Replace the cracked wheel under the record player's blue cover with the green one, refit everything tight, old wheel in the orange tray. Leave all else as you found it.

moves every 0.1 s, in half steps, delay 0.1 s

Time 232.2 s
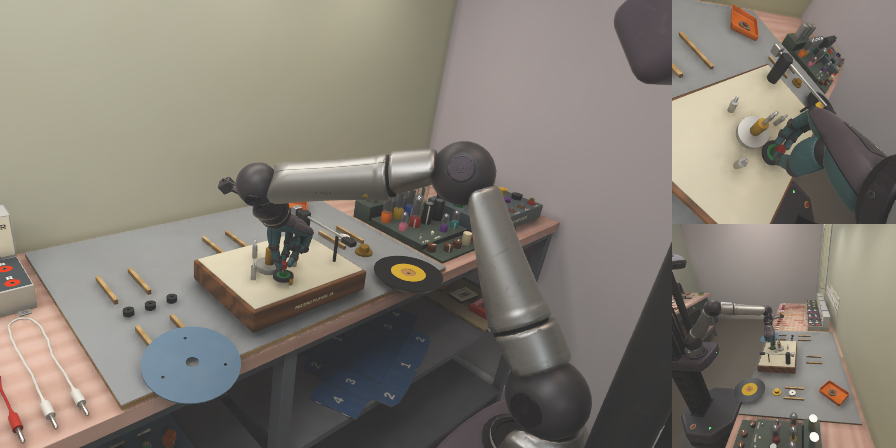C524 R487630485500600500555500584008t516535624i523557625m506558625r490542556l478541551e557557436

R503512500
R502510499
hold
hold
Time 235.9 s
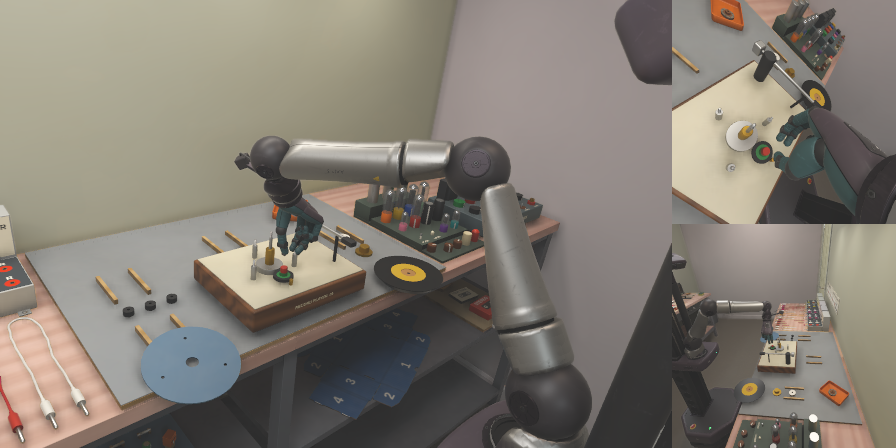C524 R489621482493600495562508578018t515533622i523566625m507566624r490540563l479539557e561554434

R420484348560458466500t500497501r500500502l500500501
R423488348561458467500
R438500351559454474500
R456516354557448481500
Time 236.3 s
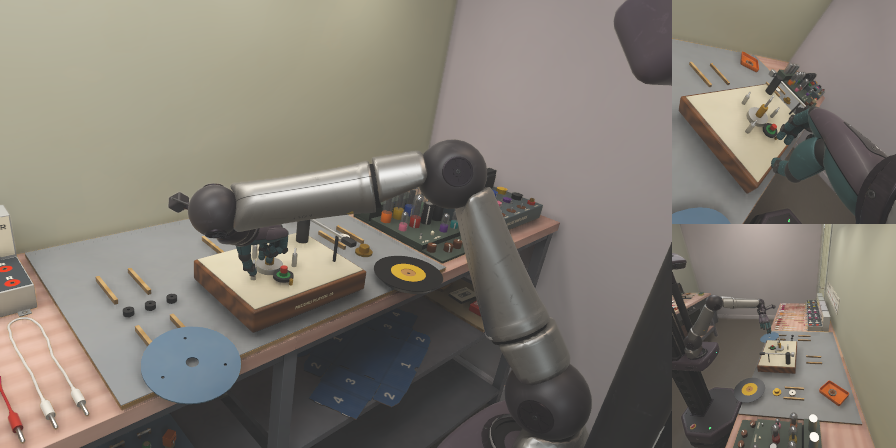C524 R476618458510595530540469586029t515525624i524569625m507568625r490540566l479539559e547554421

R481534362554442489500
R500546369550438497500
R512554378547434503500
R518558381545434504500e481498427
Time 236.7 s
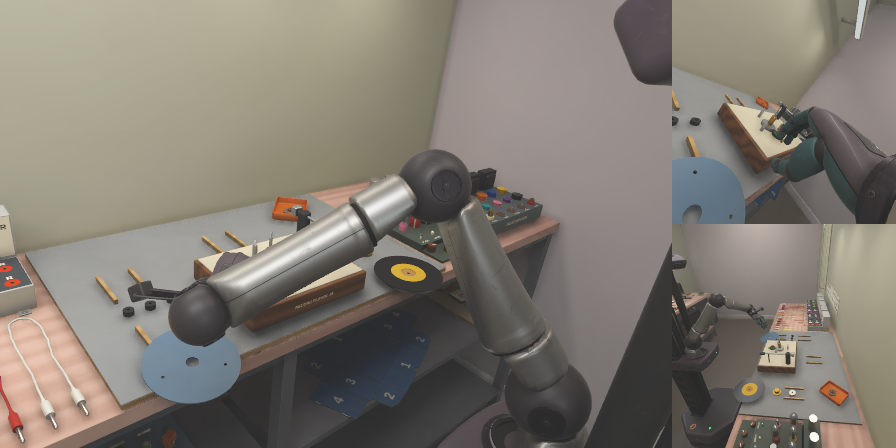C524 R470622435502579562508438578029t515525625i524569625m507568625r490540566l479539559e540554409

R520564390544434505500e471506412
R522568401545434507500e461518394
R526578431547436513500e449538389
R529588460547438518500e431566383
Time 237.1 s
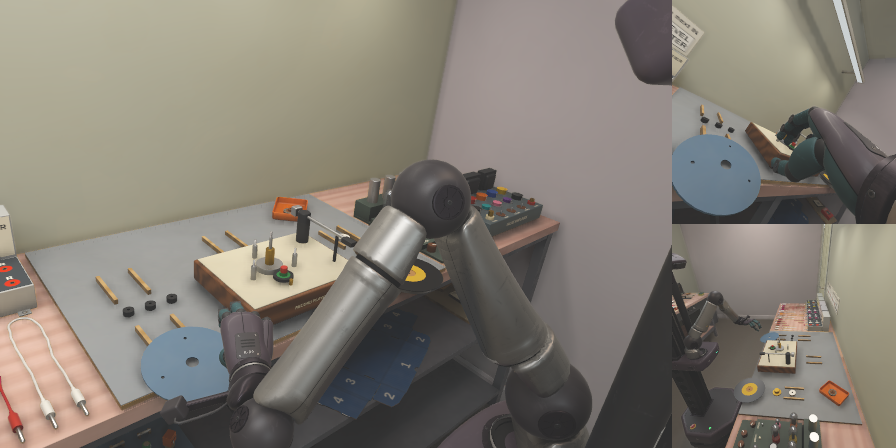C524 R471632416472559576484419557029t515525625i524569625m507568625r490540566l479539559e536555395

R532600489546440524500e412606378
R534604506544440528500e400648377
R533602517542444528500e402684386
R529590520537448526500e425698385
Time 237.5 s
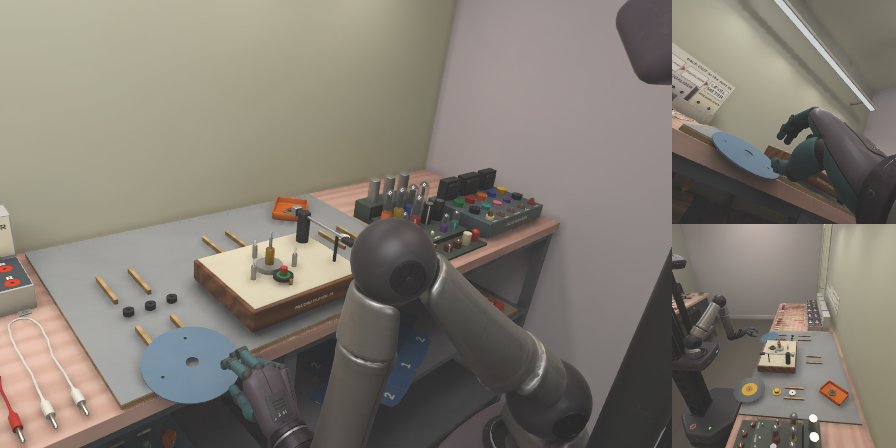C524 R475647411439532572480405525029t515525625i524569625m507569625r490540566l479539559e522570375

R522558513525464518500e459650414
R512528505e486584449
hold
hold
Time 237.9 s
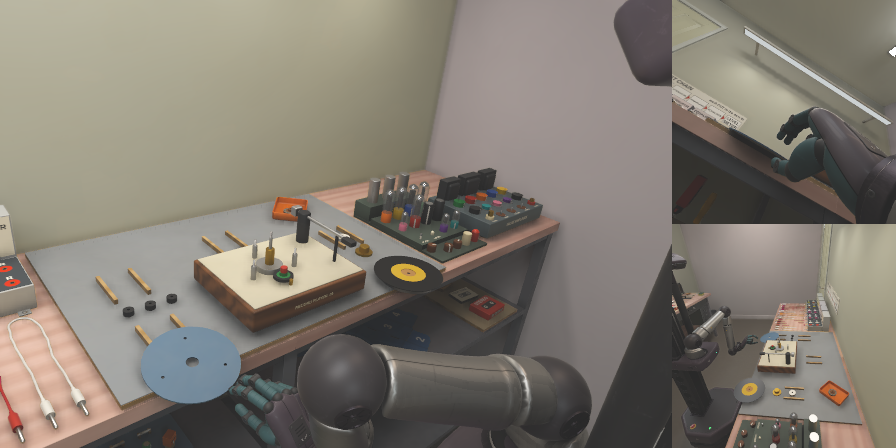C524 R478658413420512558488401504029t515525625i524569625m507569625r490540566l479539559e513597359

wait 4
R501498502
hold
hold
R481496505501508504500e504502486
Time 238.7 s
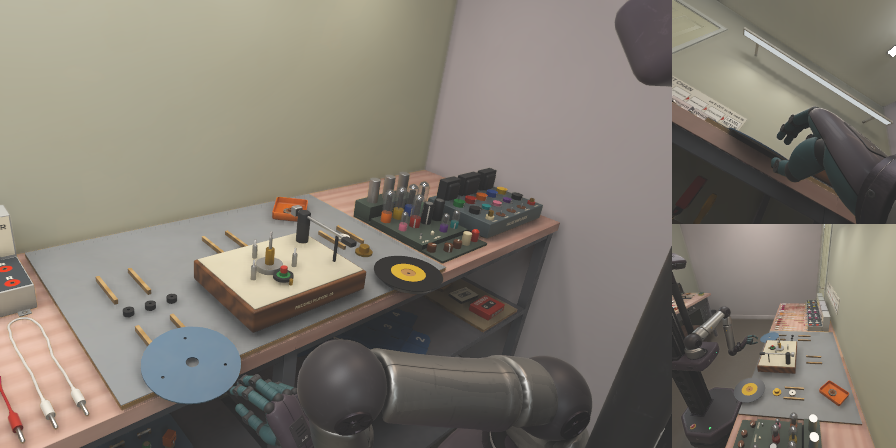C524 R478658413420512559488401504029t515525625i524569625m507569625r490540566l479539559e513597359

R461494509502514506500e510504471
R446490511502520509500e513510463
R446490514502520509500e514514460
R453490516502518509500e512520461
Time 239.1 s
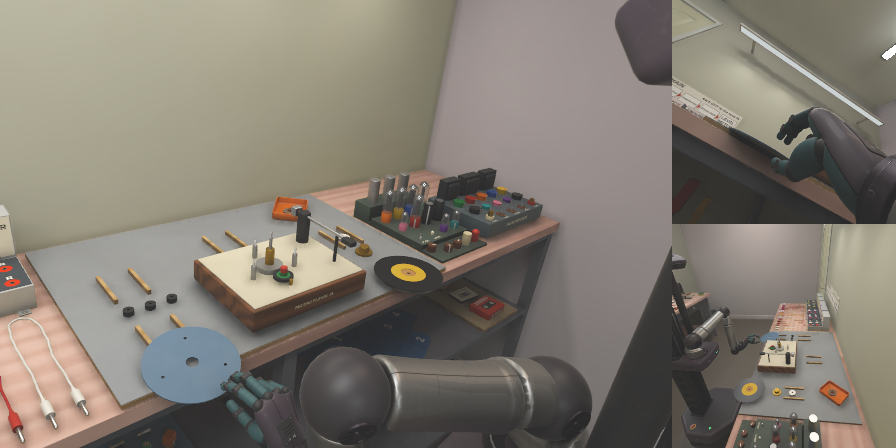C524 R472658415424509564491400504029t515525625i524569625m507569625r490540566l479539559e514598356

R463492518502514506500e510524465
R470494520502510506500e507528471
R474494522502508506500e505528475
R474492522501508507500e501524486
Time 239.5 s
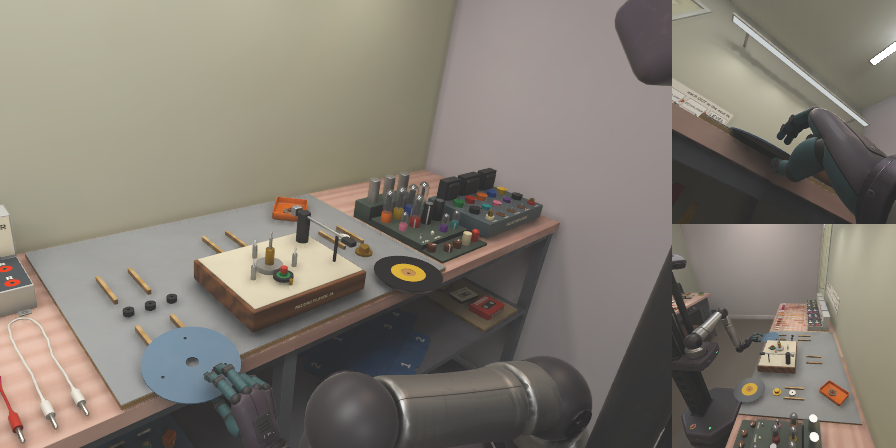C524 R465656418429505571495400503029t515525625i524569625m507569625r490540566l479539559e516601350

R477492519499508506500t500506500i500496500m500495500
R483494514501506504500
R492498509503502500500t500506500i500495500m500495500
Rt500505500i500495500m500495500
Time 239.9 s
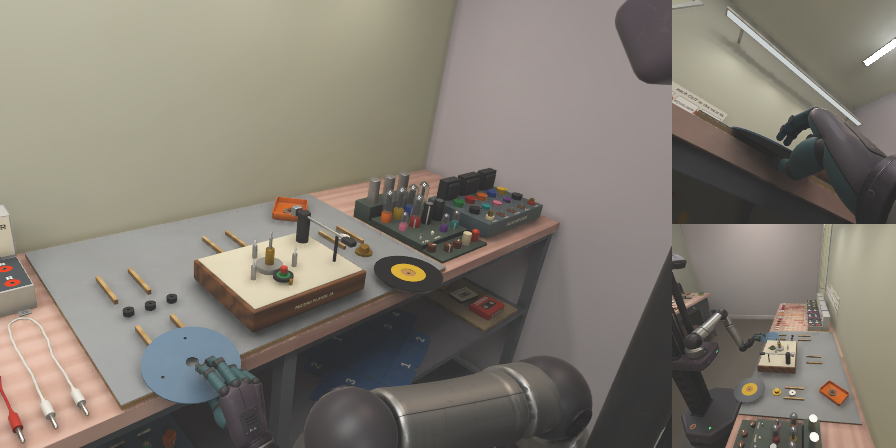C524 R461655421433503574499400502021t515529625i524566625m507565625r490540566l479539559e516604348

R500498503502500499500i500495500
Rt501504499i500499500r500500499
Rt501510497i500497499m500496498r500500497l500500498
Rt501511497i500496499m500496498
